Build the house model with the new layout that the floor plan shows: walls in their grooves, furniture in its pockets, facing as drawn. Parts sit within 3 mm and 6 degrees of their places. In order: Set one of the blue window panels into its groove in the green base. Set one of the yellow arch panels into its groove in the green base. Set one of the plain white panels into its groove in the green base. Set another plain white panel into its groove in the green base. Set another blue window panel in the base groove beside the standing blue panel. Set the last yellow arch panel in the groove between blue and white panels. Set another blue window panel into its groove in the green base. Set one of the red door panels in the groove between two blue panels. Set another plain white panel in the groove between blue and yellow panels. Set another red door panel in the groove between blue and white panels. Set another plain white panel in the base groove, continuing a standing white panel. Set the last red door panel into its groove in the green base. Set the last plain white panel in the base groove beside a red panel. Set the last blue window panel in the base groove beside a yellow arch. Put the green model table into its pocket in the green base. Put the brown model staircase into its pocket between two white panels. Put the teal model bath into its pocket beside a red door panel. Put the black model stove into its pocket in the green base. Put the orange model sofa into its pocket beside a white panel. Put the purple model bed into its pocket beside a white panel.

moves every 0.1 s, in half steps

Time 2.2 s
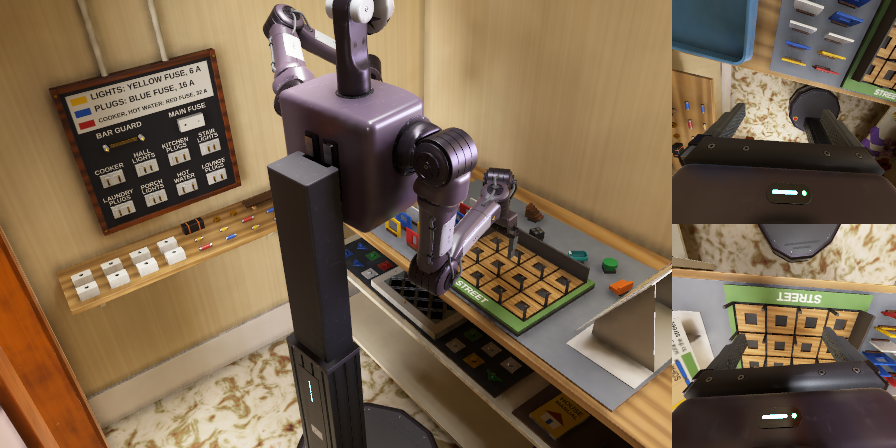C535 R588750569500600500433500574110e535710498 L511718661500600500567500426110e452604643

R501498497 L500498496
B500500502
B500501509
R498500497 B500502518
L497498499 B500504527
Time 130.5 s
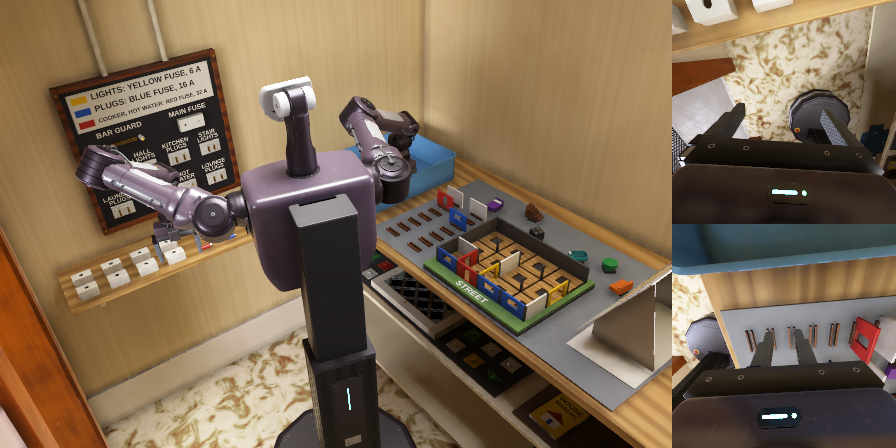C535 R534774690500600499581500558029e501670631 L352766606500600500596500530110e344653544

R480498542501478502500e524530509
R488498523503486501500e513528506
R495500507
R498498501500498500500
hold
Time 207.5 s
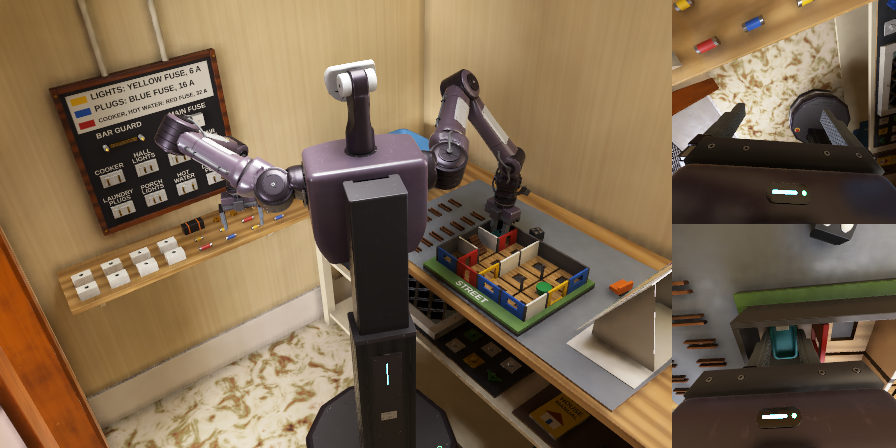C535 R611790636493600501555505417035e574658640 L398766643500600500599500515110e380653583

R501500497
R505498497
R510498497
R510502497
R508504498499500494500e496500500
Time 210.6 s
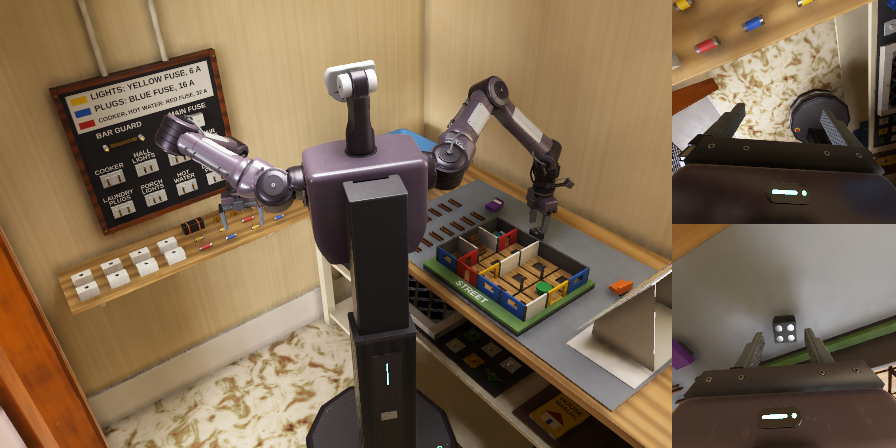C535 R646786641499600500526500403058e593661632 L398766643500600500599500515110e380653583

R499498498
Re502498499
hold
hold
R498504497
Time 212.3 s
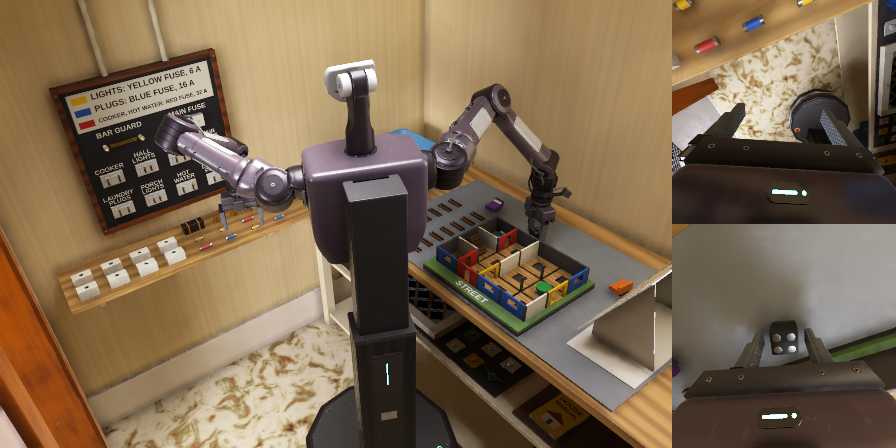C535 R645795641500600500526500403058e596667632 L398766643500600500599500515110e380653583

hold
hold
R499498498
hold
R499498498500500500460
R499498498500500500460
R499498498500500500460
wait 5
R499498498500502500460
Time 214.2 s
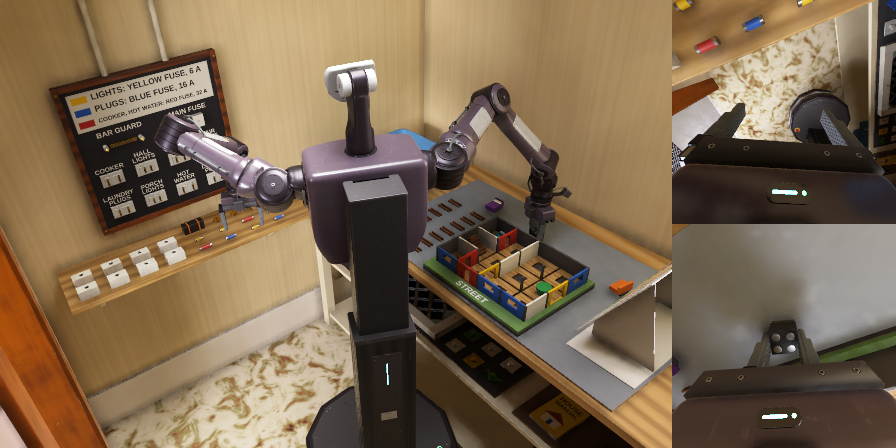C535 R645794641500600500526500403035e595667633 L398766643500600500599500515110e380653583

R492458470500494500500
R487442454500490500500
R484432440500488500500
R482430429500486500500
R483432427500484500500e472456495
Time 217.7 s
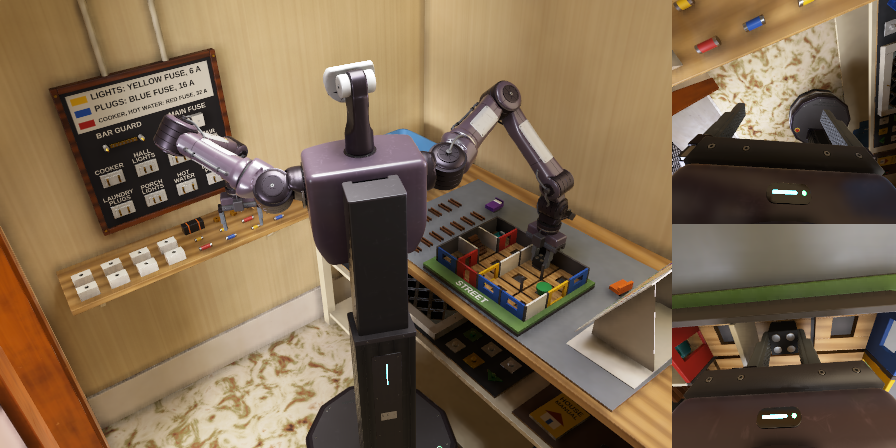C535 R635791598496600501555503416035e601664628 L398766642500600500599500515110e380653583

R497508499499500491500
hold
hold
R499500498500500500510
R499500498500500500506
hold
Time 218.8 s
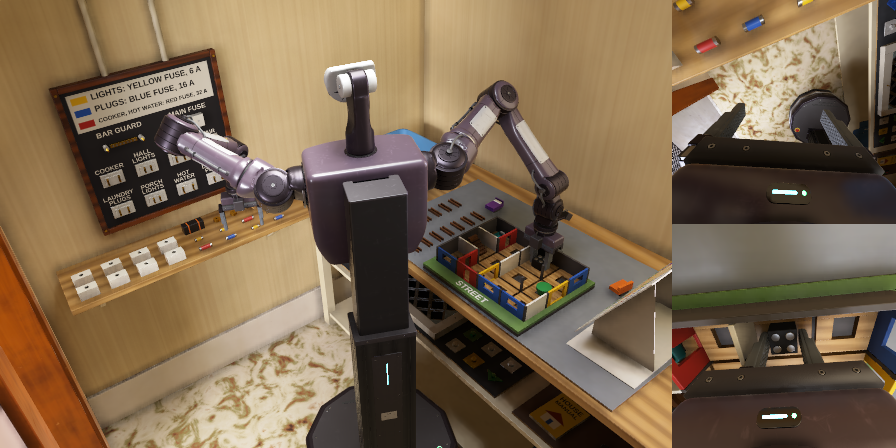C535 R635791598500600500555500416041e600664629 L398766643500600500599500515110e380653583

R499474498
R499448498e477464504
R506426494
R523434484500502500500
R543456475500504500500
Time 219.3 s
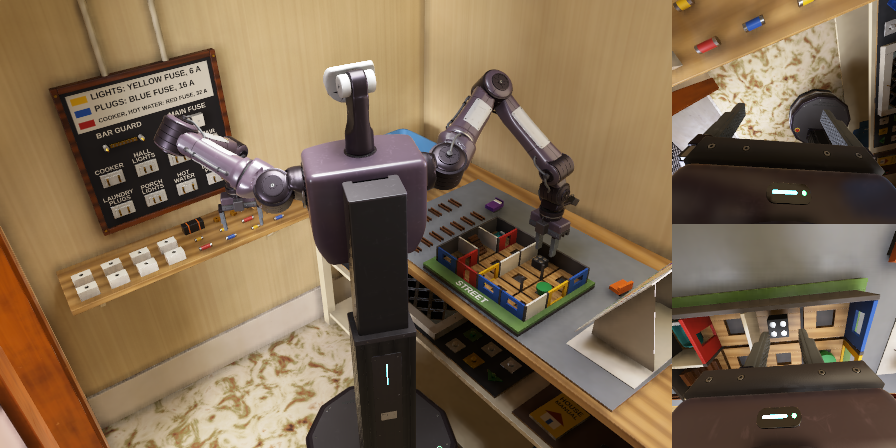C535 R638777596500600500554500416041e595656629 L398766643500600500599500515110e380653583

R566480462500504500500
R582494455500504500509
R588500449500506500500
R587500450500506500500
R587500450500506500500
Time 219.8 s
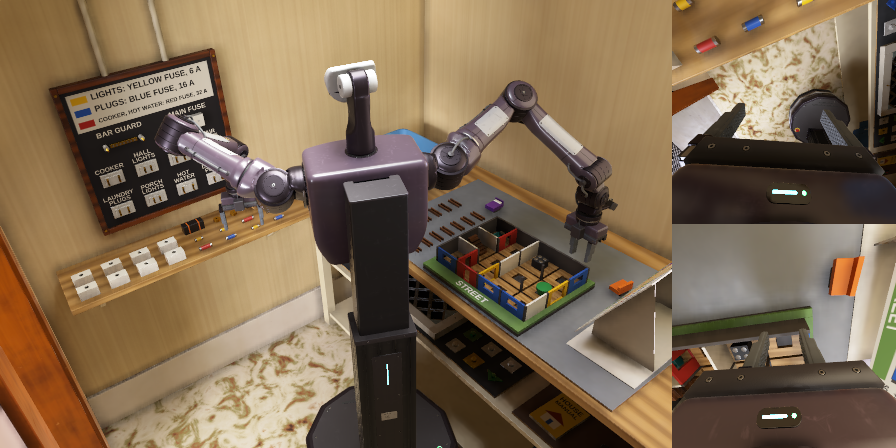C535 R662775584500600500550500413049e609661618 L398766642500600500599500515110e380653583

R587500450500506500500
R587510450502506499500
R585524451501506497500
R572538461
R556544470499504498500
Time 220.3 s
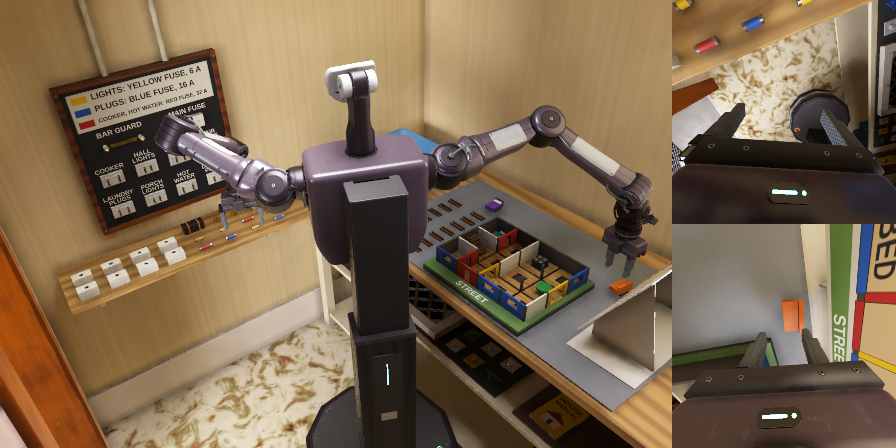C535 R684782571500600500545500411050e624673599 L398766642500600500599500515110e380653584

R533534481
R512518493
R502506499502500499500
hold
hold
hold
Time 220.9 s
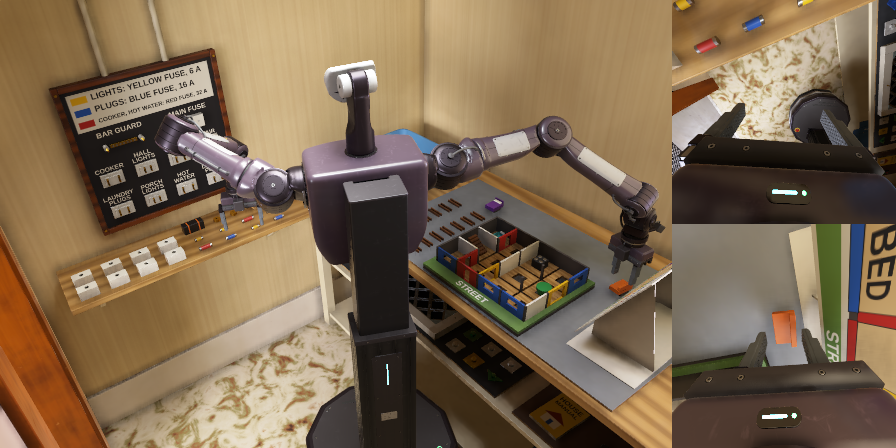C535 R687786570500600500544500410050e626678592 L398766643500600500599500515110e380653584

R497506499
R496514500
R495528499
R496538500
R497532499
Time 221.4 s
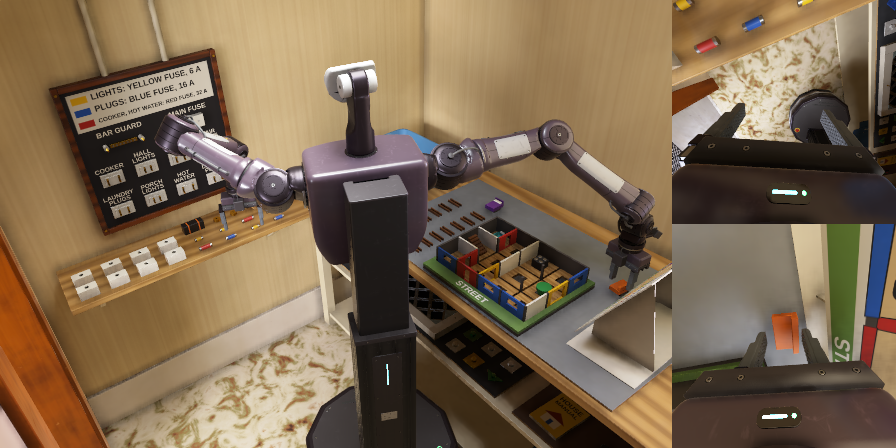C535 R686792570500600500544500410050e627680590 L398766643500600500599500515110e380653584

R499520498
hold
hold
hold
R499498498500498500460
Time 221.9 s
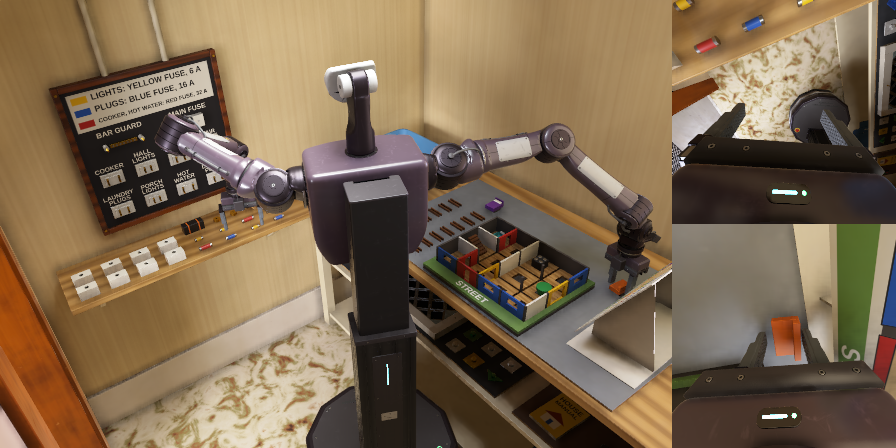C535 R686795570500600500544500410050e627681589 L398766643500600500599500515110e380653584

R499498498500498500460
R499500498500500500460
hold
R499498498500500500460
R498498497500500500490
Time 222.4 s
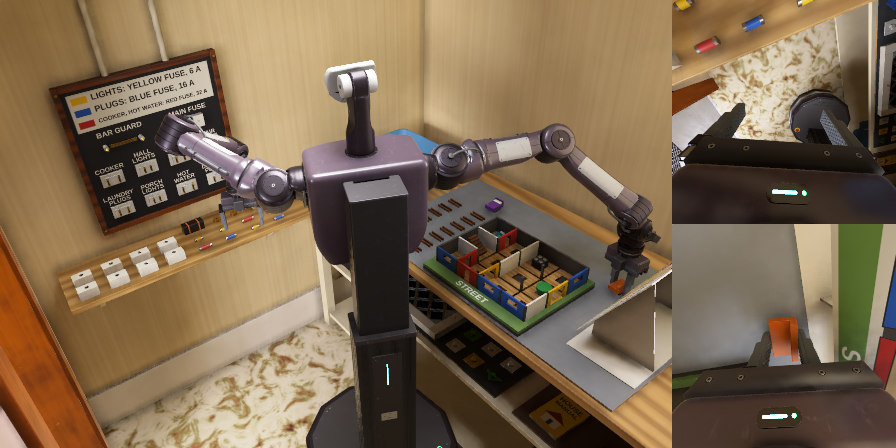C535 R686795571500600500545500411035e627681589 L398766642500600500599500515110e380653584

R496492498500502500490
R491482496502504499490
R479458496502510499500
R463430492500520500500
R449412488500526500500
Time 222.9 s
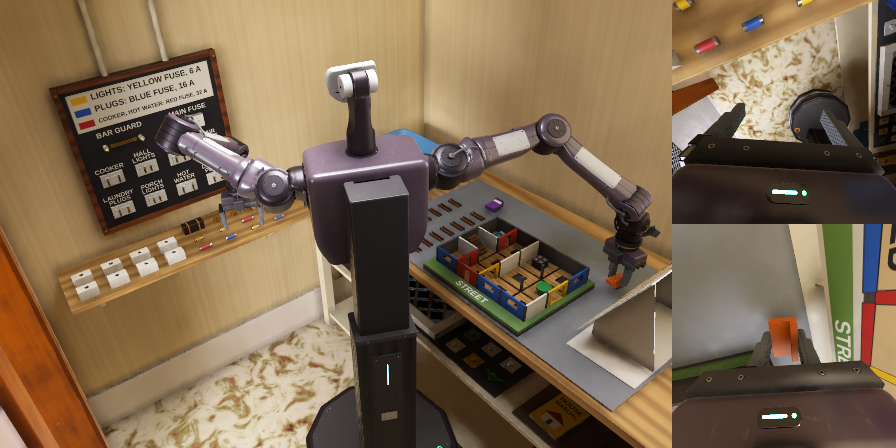C535 R682787569500600500537500407035e625675596 L398766642500600500599500515110e380653584

R439410487500532500500
R435428487501534502500
R434456485499534503500
R435480484498536501500 L501498497
R435494484500536500500
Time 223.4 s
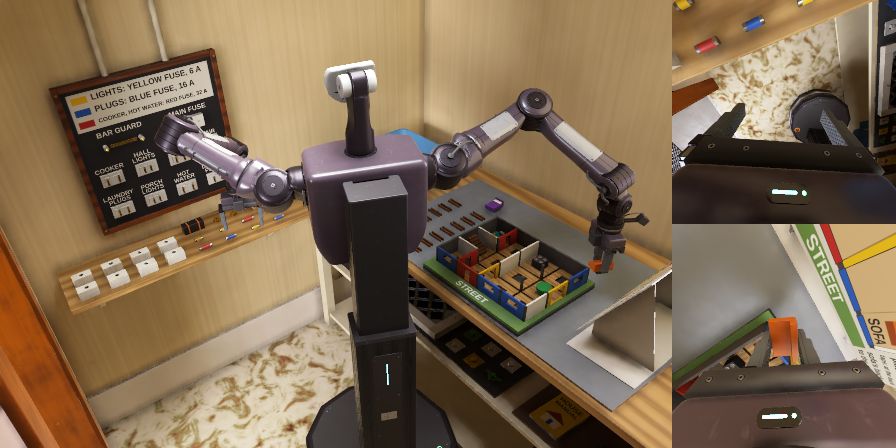C535 R665771566501600500505500400035e617663609 L398766642500600500599500515110e380653584

R435498484501534502500
R434498485501534502500
R434498485500534500500
R434500485500534500500
R436500486500534500500
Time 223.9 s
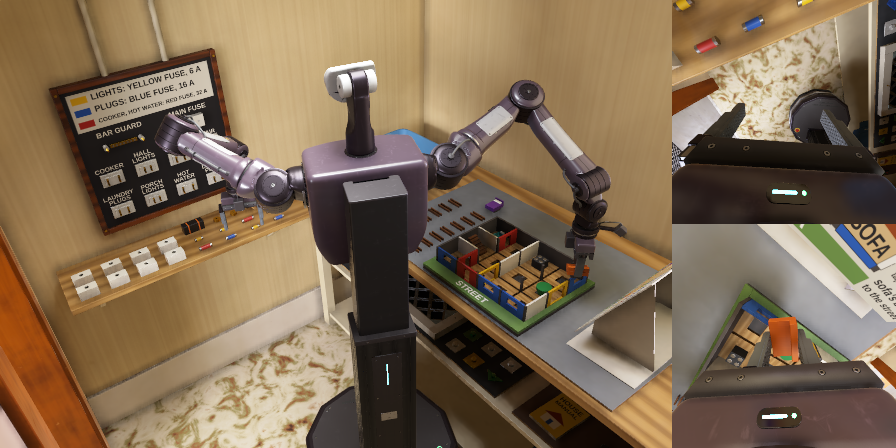C535 R647770562500600500472500404035e612659613 L398766643500600500599500515110e380653584

R435498484500534500500
R434498485501534502500
R436500486501536502500
R436498486500536500500
R435498484498534501500
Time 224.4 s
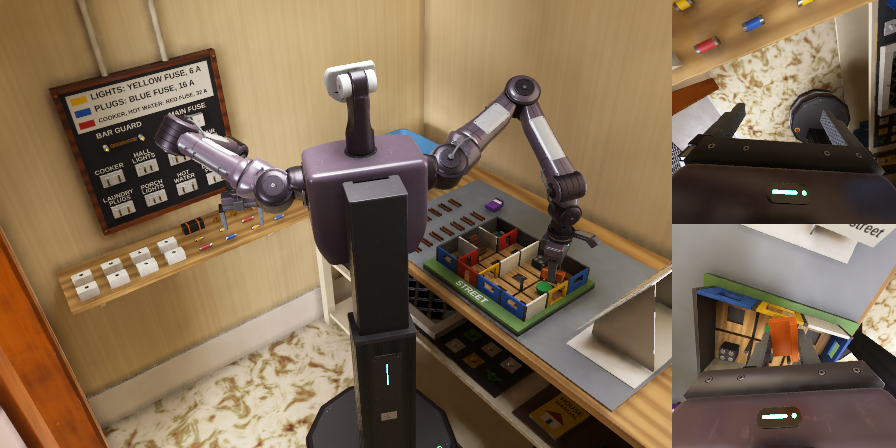C535 R629770559500600500441500419035e610656614 L398766642500600500599500515110e380653584

R435500484498534501500
R436500486500534500500
R441498486501530502500
R449500488501526502500
R463502492500520500500
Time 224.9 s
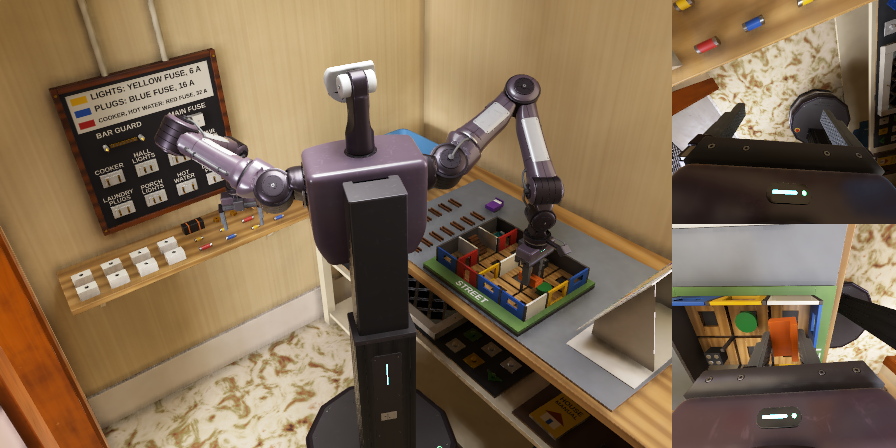C535 R612770555500600500420500441035e610656613 L398766643500600500599500515110e380653584

R481504495500512500500
R494508497
R498514497
R499514498
R499510498
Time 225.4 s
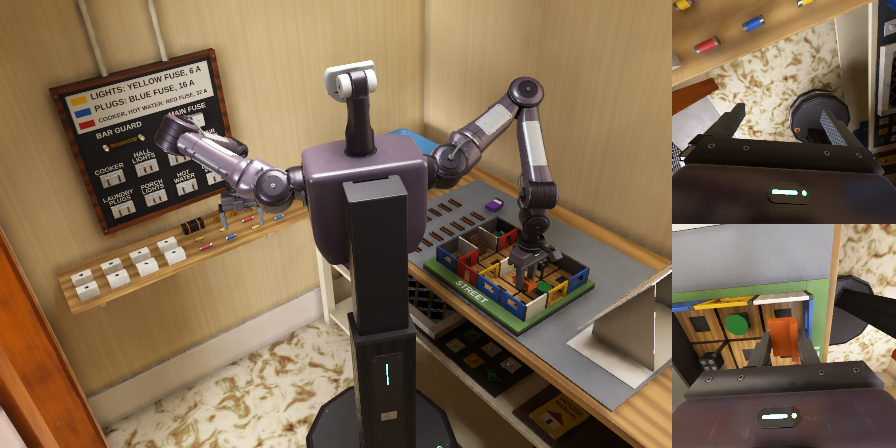C535 R609773555500600500417500445035e612657612 L398766643500600500599500515110e380653584

R501504497
hold
hold
R501516497503500498500
R502538496508500498500
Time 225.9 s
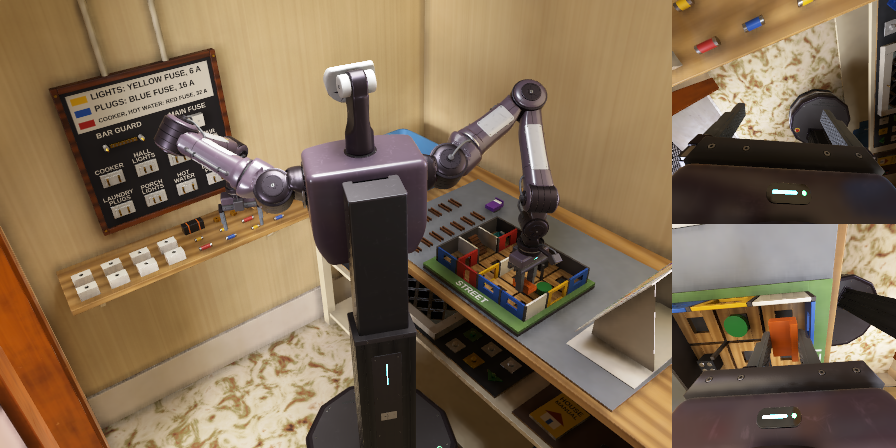C535 R610777555500600501417501445035e614658610 L398766643500600500599500515110e380653584

R501556497511500498500
R502564499511500498500
R502554499
R498536501
R497516499
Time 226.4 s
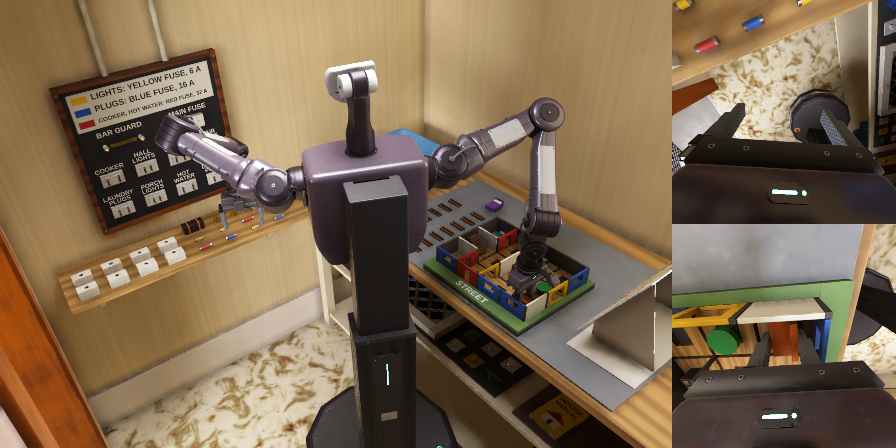C535 R610790555502600507417505445035e622667600 L398766642500600500599500515110e380653584

R498502497
R497500490
R497500488
R498502489497500499500
R498504492494500501500
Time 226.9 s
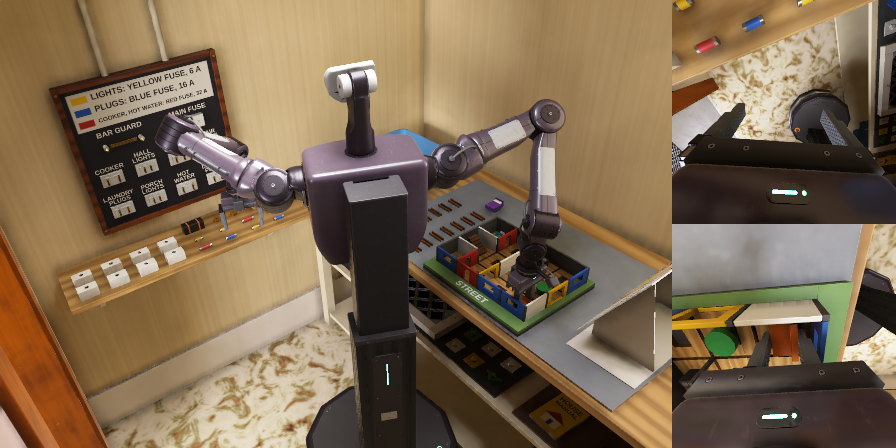C535 R610791554502600507417505445035e623668599 L398766643500600500599500515110e380653584

R500510496489500502500
R500512500488500503500
R500506500492498502500
hold
R499500498500500500500
hold
R499500498500500500510
R499500498500500500506
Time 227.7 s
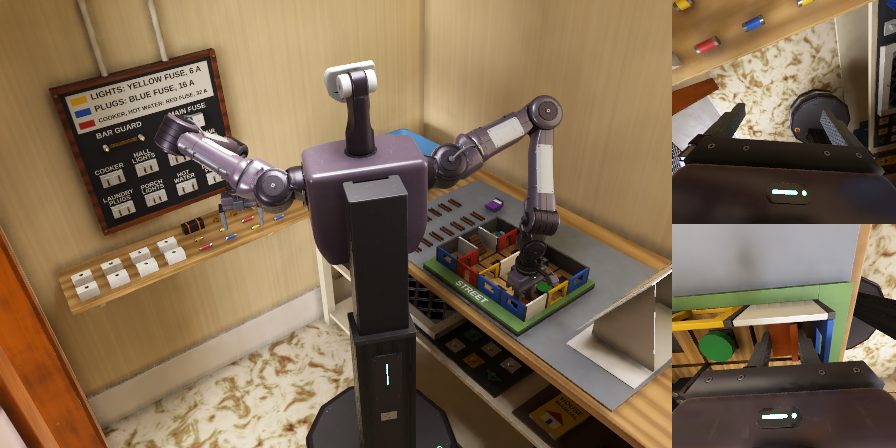C535 R610792554500600500417500445035e621666601 L398766643500600500599500515110e380653584

hold
hold
hold
hold
R501498497
R501488497
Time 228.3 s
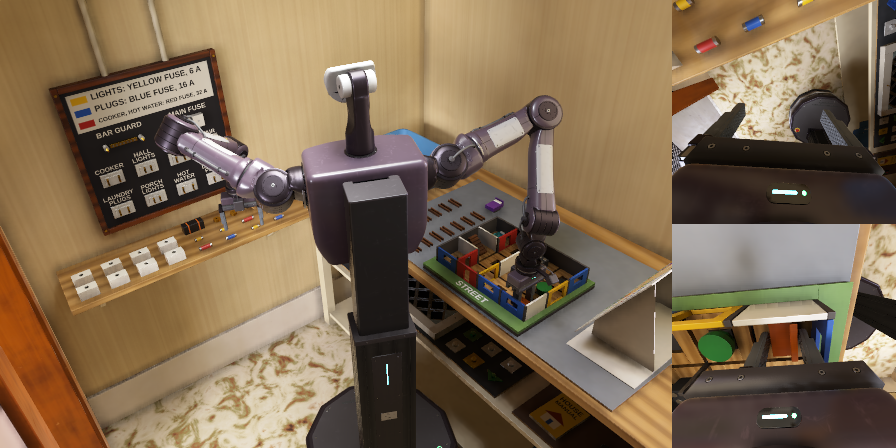C535 R610792554500600500417500445041e621666601 L398766643500600500599500515110e381653584

R500474500
R500448500
R504426500500498500500
R518428508500490500500e460452539
R534448519500482500500e462458534
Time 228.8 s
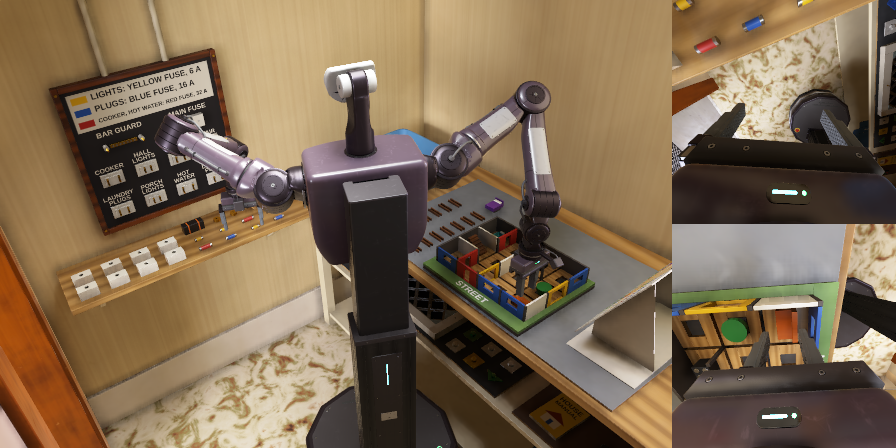C535 R612778556500600500419500442041e614657609 L398766643500600500599500515110e381653584

R553472532500474500500
R568492537500468500521
R571500540500466500500
R572500541500466500500
R572500541500466500500
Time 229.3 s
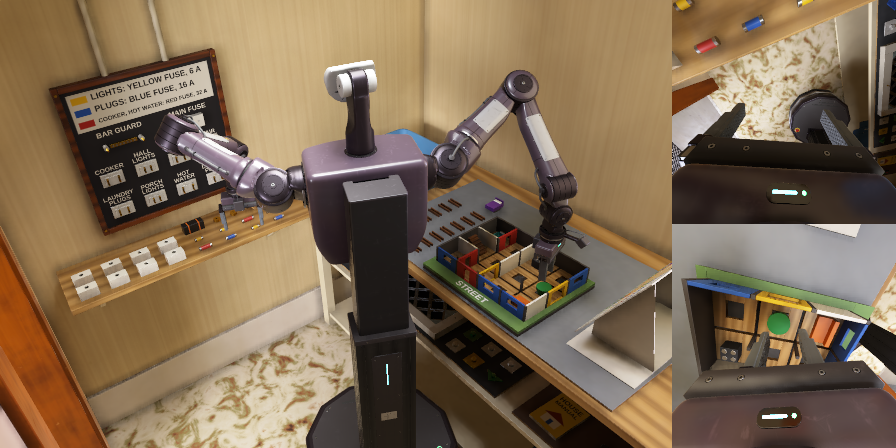C535 R630774566500600499439500421041e608653615 L398766643500600500599500515110e380653584

R571498542502466499500
R571498542502466499500
R571500542500466500500
R571500542500466500500
R571498540500466500500
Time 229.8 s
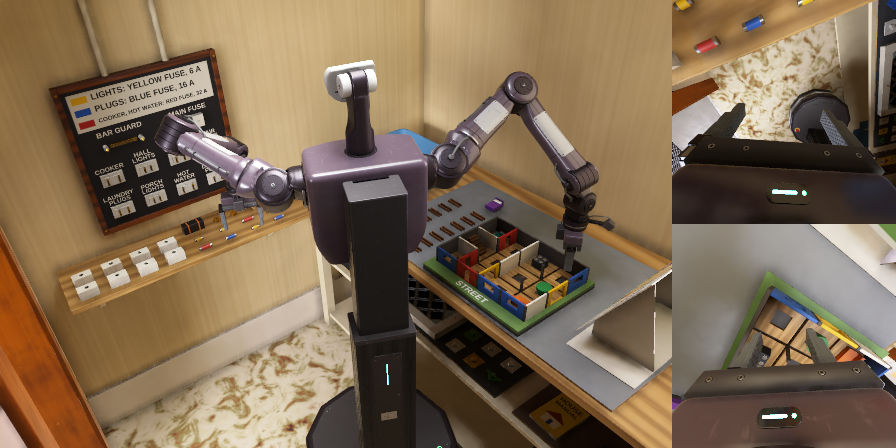C535 R650775579500600500469500405062e608654616 L398766643500600500599500515110e380653584

R571498540500466500500
R570498541502466499500
R571498542502464499500
R570500541500466500500
R570498541500466500500
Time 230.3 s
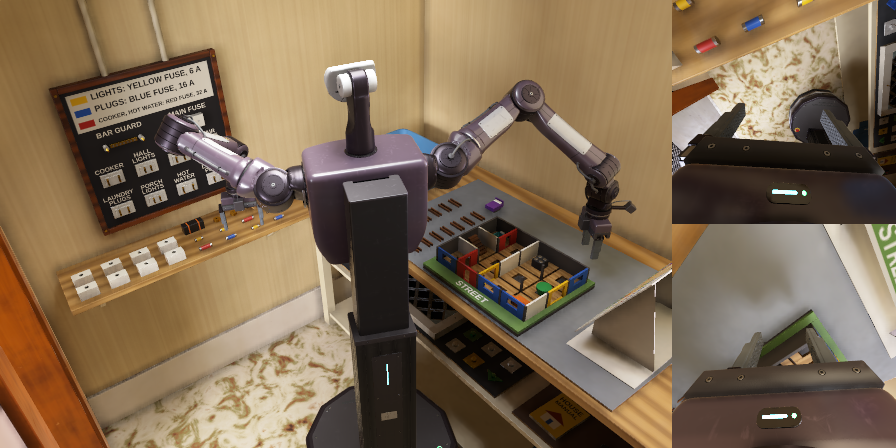C535 R670775591499600499502499400062e613660613 L398766643500600500599500515110e380653584

R570498541502466499500
R563498537502470499500
R553498532501474497500
R534498519501482497500
R516496507500492500500
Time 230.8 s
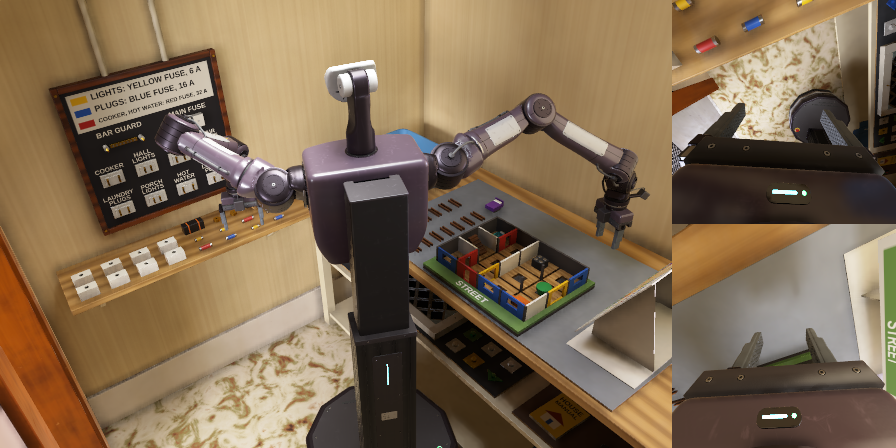C535 R686775601500600500528500404062e619667607 L398766643500600500599500515110e380653584

R505496501
R500498500502500499500
hold
hold
hold
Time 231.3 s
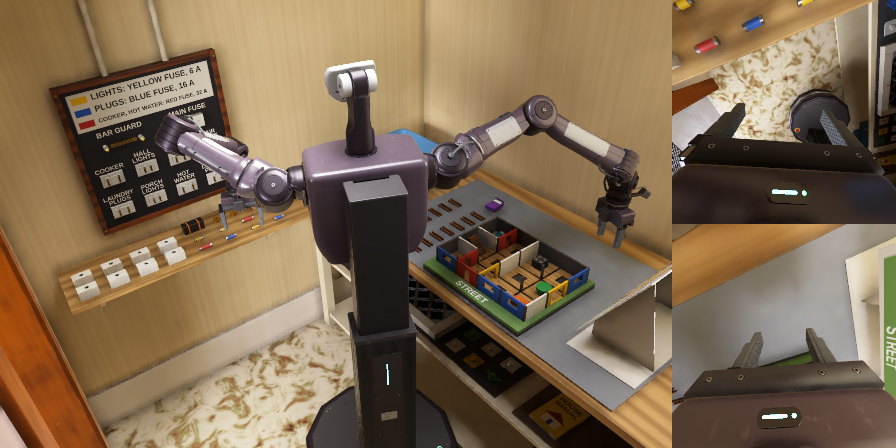C535 R686775601500600500529500404062e619667606 L398766643500600500599500515110e380653584

B506503507
B516509519
B527515532
B535521542
B542525550
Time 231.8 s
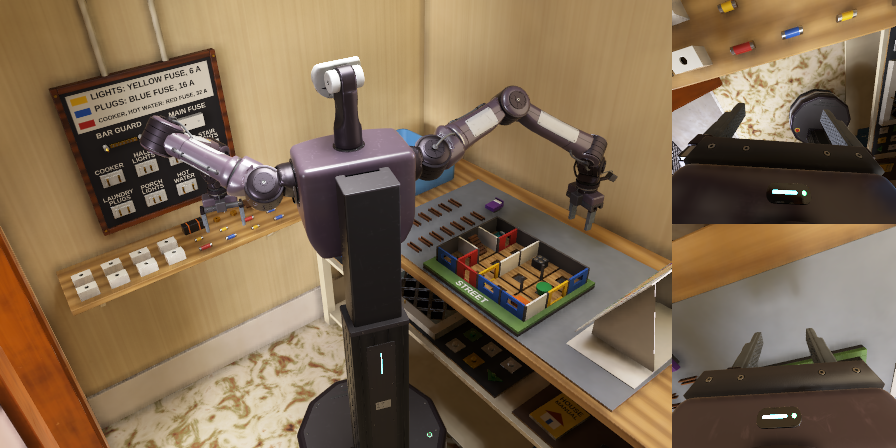C535 R670775633500600500539500408062e605667626 L379766642500600500597500526110e370653582

B545527554
B546528556
B543527554
B539523548
B532519539
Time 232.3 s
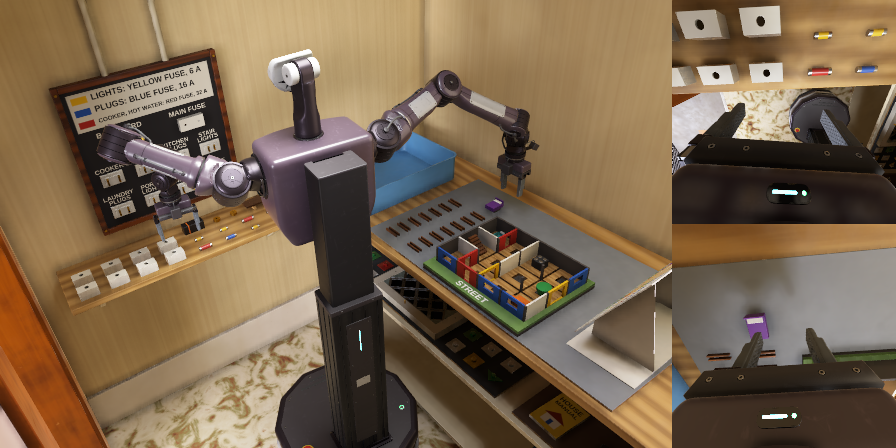C535 R629774686500600500557500418062e568667666 L342766636501600500589500545110e346653575

B523513528
B513507516
hold
hold
hold
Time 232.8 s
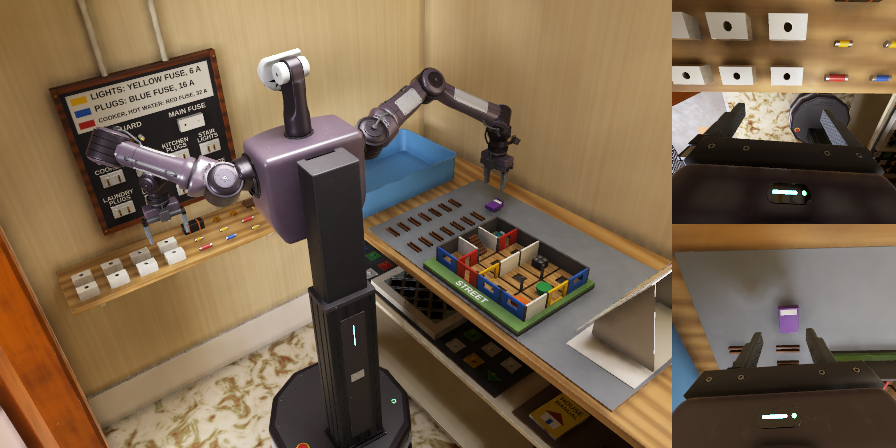C535 R621775694500600500560500420062e556668676 L336766633500600500588500548110e340653572

hold
hold
hold
hold
hold
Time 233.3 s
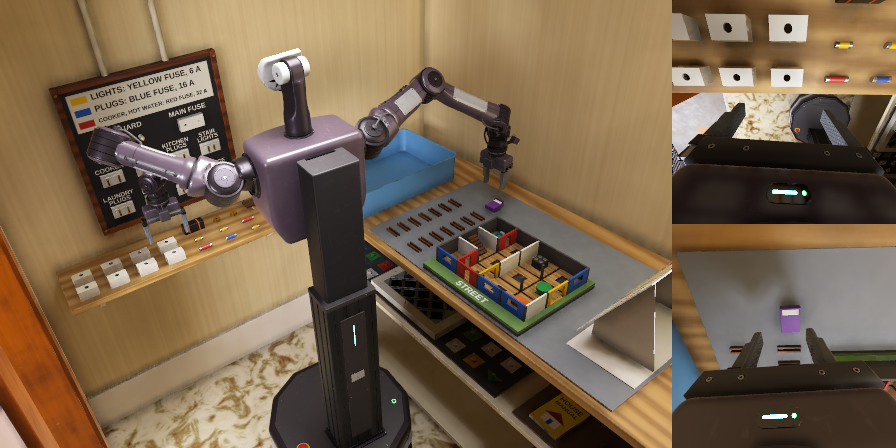C535 R620774695500600500560500420062e556667676 L336766634500600500588500548110e340653573

hold
hold
R500504493500502500500
R500514488
R503538485500504500500
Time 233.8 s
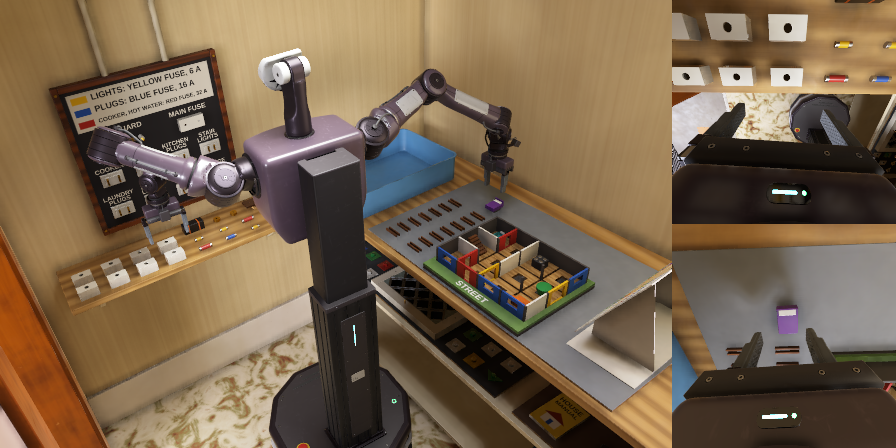C535 R621777693500600500559500420062e557668676 L336766634500600500588500548110e340653573

R504562484
R505574488
R501572495
R501548497
R499522498
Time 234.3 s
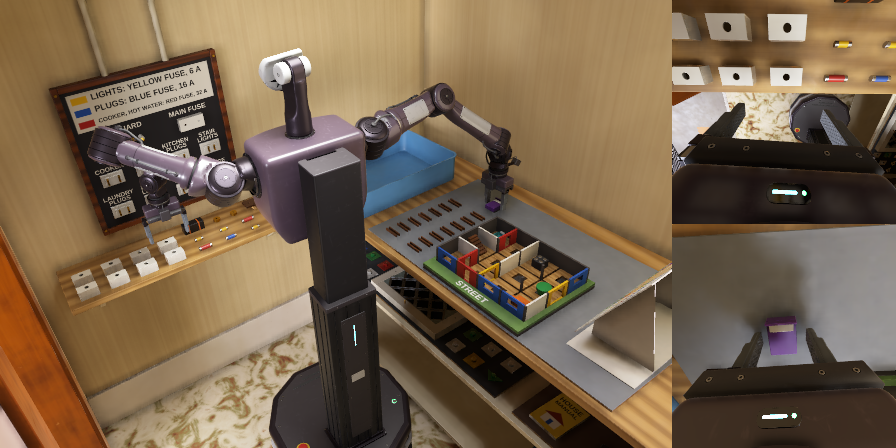C535 R622795692500600500558500419062e563678671 L336766634500600500588500548110e340653573

R497506499
hold
hold
hold
R501498497500502500460
R500498496500502500460
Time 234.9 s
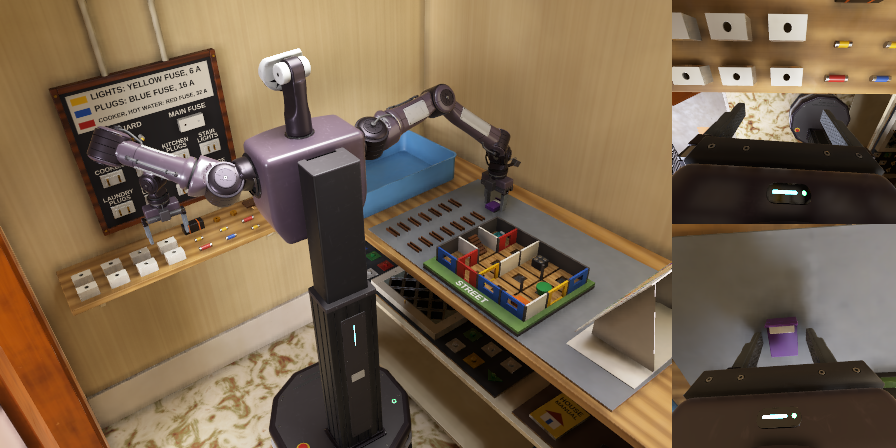C535 R622795692500600500558500418062e563679671 L336766634500600500588500548110e340653573

R498498497500500500460
hold
R499496498502500499460
R499496498502500499460
R499498498
hold
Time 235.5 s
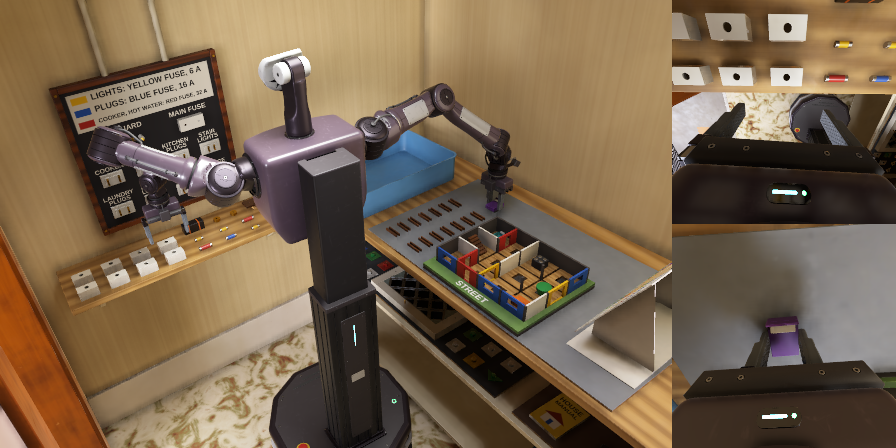C535 R622795692500600500558500419039e563678671 L336766634500600500588500548110e340653573

R498494497
R496486493500498500500
R491470484500492500500
R484446472500484500500
R474426459500478500500
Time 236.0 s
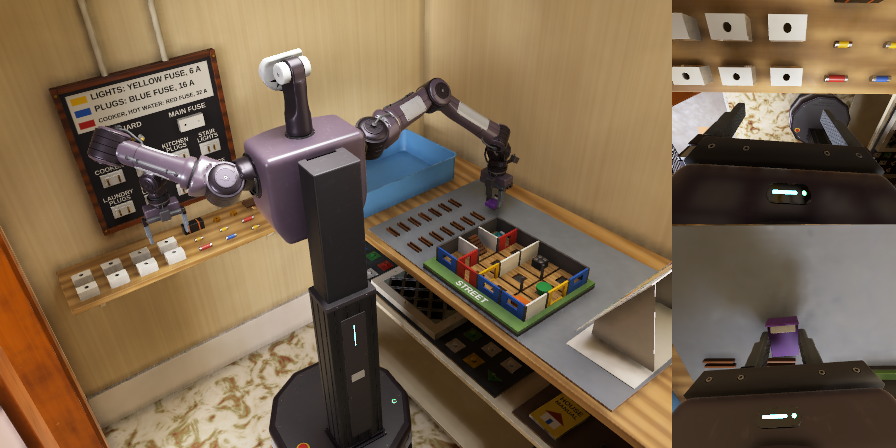C535 R620789689500600500563500423039e559674675 L336766634500600500588500548110e340653573

R468418449498474501500
R467424443498472501500
R467440443501470502500
R467460443501470502500
R467482443498470501500
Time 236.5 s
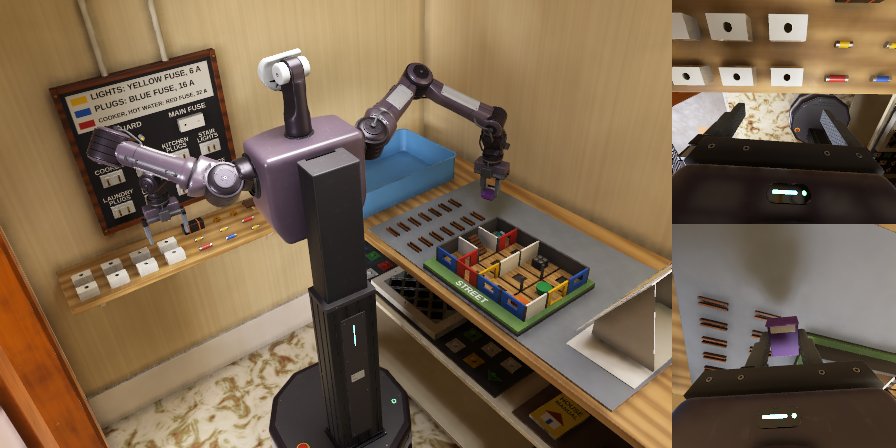C535 R611771674500600501582500442039e547665683 L336766634500600500588500548110e340653573

R466494441498470501500
R466498441500470500500
R466500441500470500500
R466500441500470500500
R465498444501470502500
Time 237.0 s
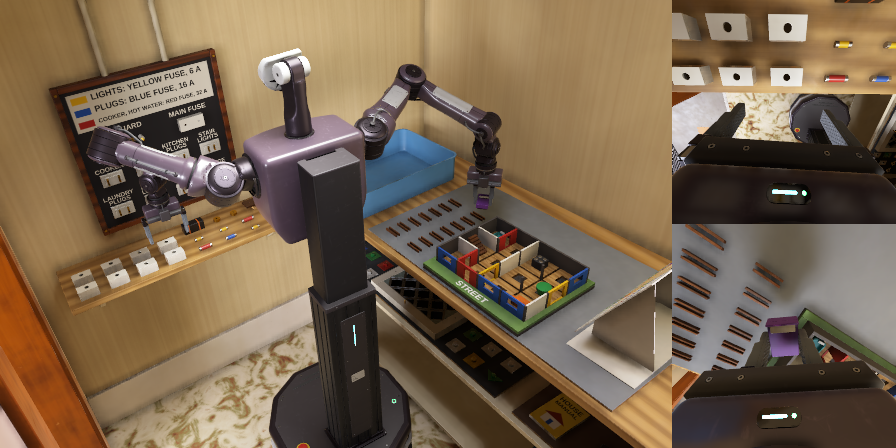C535 R602771658501600500595500469039e543667686 L336766634500600500588500548110e340653573

R467498443498470501500
R467498443498470501500
R465498444500470500500
R464500442500470500500
R466500441500470500500
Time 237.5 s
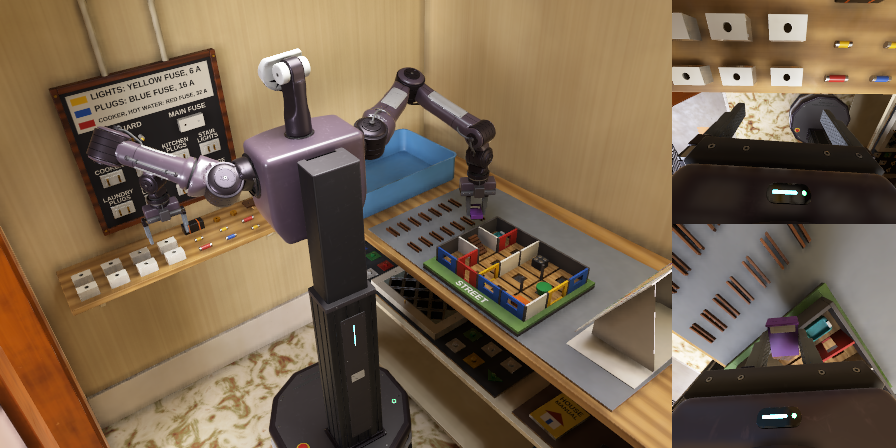C535 R592770643501600500600499497039e542670686 L336766634500600500588500548110e340653573

R467500443501470502500
R467498443499470503500
R467498443498470501500
R467500443500470500500
R467500443500470500500
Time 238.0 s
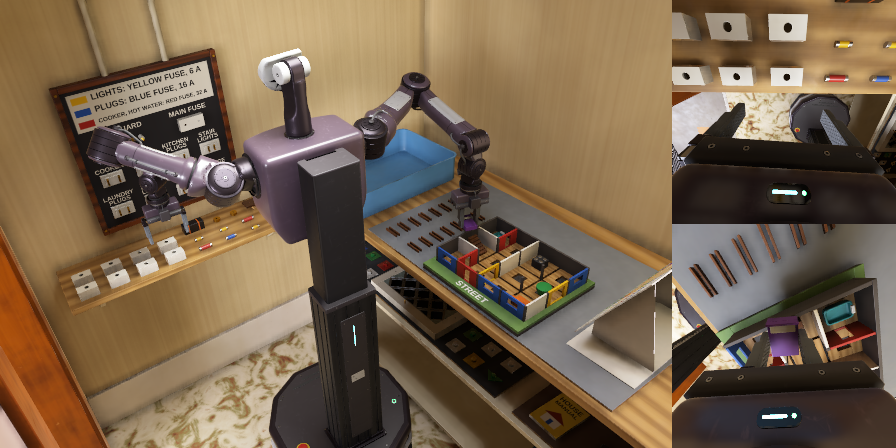C535 R583770628500600500597500526039e547674684 L336766634500600500588500548110e340653573

R466498441500470500500
R468498445500470500500e530496476
R469500446501472502500e533492477
R472500456501476502500
R481500467500484500500
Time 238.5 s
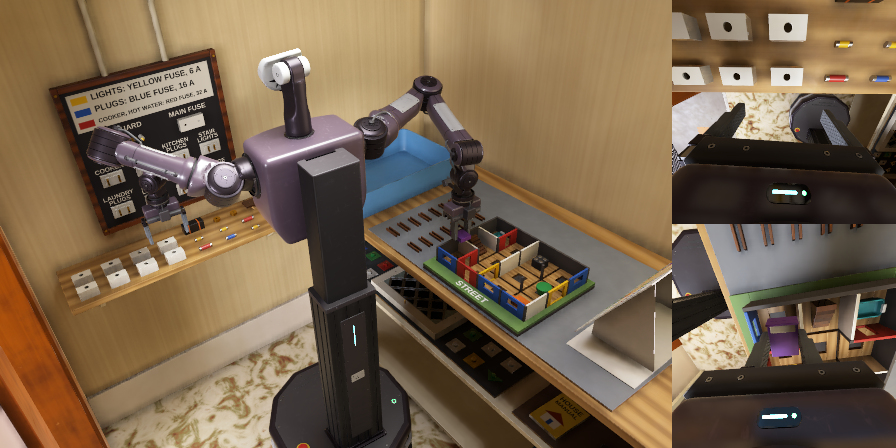C535 R574770613500600500586500551039e556675678 L336766634500600500588500548110e340653573

R489504481500490500500
R495508491
R500510496
R501512497
R501512497
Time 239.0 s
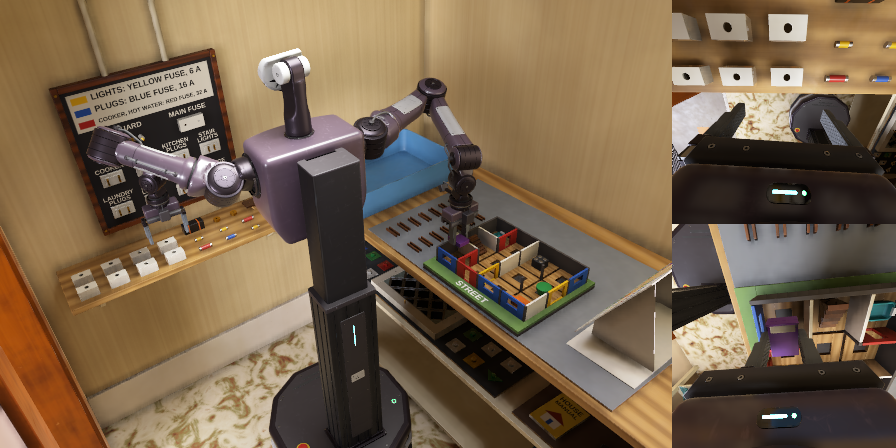C535 R573773611500600500584500555039e558676676 L336766634500600500588500548110e340653573

R501508497
hold
hold
hold
hold
R500516500496500500500
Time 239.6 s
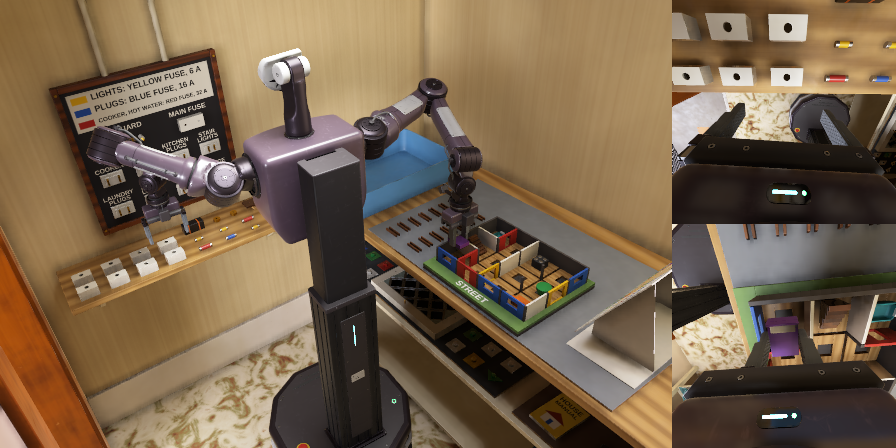C535 R573774611500600500584500555039e559676676 L336766634500600500588500548110e340653573

R500538500493500500500
R501556497491500501500
R500564496493500500500
R501554497
R501536497497500499500
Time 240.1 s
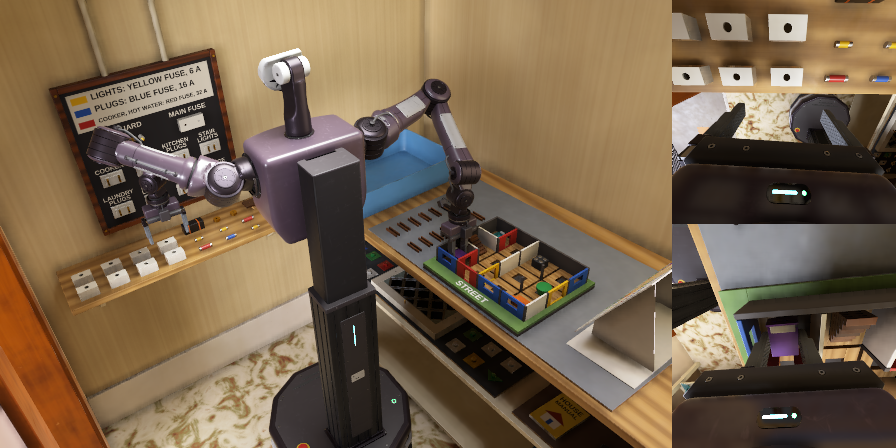C535 R573788611500600494584503554039e561676674 L336766634500600500588500548110e340653573

R501516497
R500502500
R501498502
R501500506
R500502504503500501500
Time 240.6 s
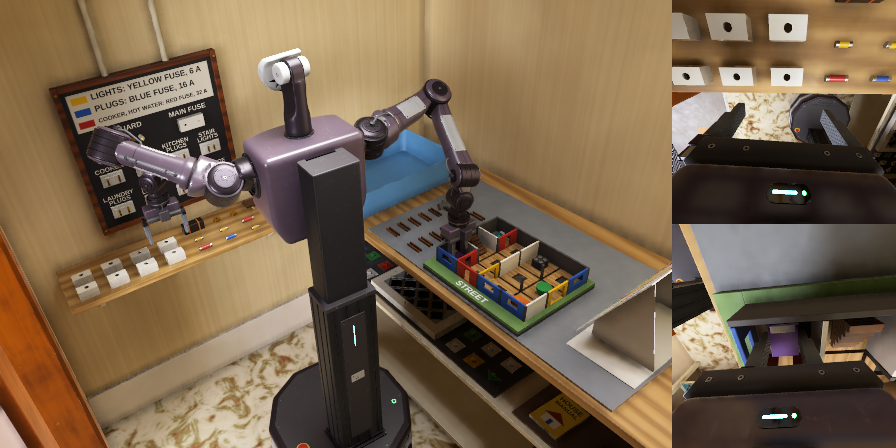C535 R573790611500600493584504554039e561676674 L336766634500600500588500548110e340653573

R499504503504500500500
R500510500509500499500
R500514496512500500500
R500510496509500499500
hold
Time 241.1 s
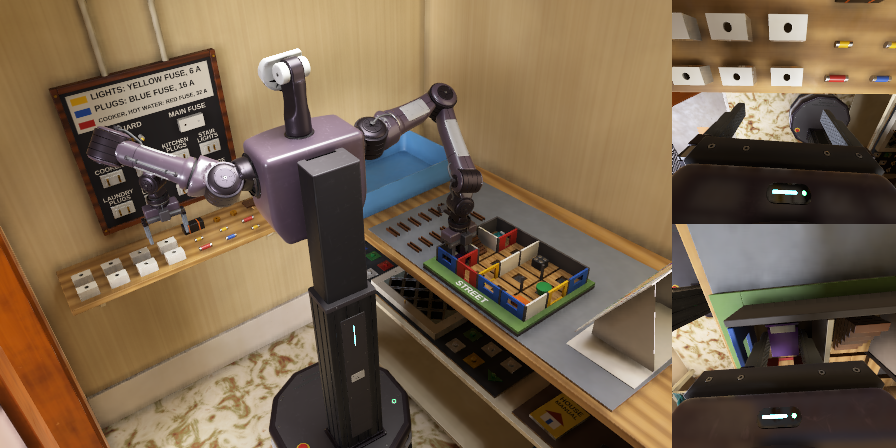C535 R573792611500600500584500555039e565678669 L336766634500600500588500548110e340653573

hold
R501500497500500500510
R501500497501500502506
hold
hold
